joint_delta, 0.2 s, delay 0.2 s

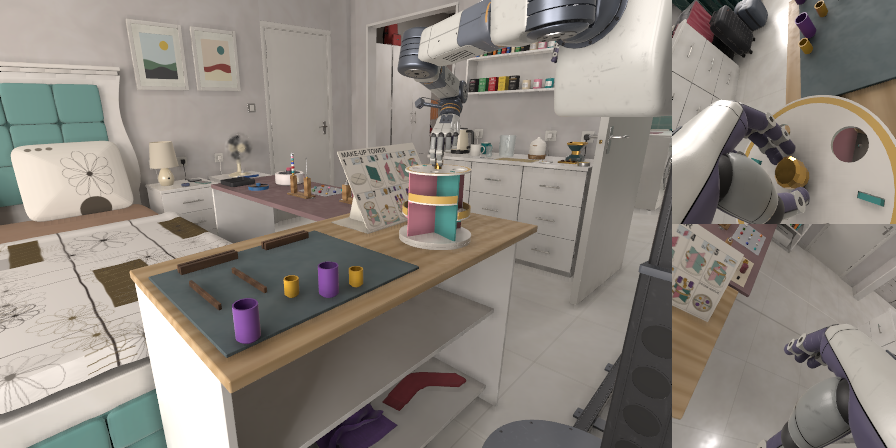R joints 107 96 -66 129 -86 92 -146, 370 -390 542, 0 0 -100, 100 0 0, 96, tips 15 -12 123, 21 106 124, 4 106 125, -13 107 122, -28 104 102. L joints 85 -1 -104 65 98 -112 -170, 505 20 248, 0 0 -100, 55 -84 0, 33, tips 17 -23 124, 23 -72 125, 5 -70 125, -10 -42 57, -22 -41 52. Torso joints 858. Base. Camera -324 876 403, 82 -49 -29, -51 -86 -3

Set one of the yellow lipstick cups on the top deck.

R500500501499500501500500 L522499486506525504500503t497502500i500500500m501497500r500502507l501502507 B500500500
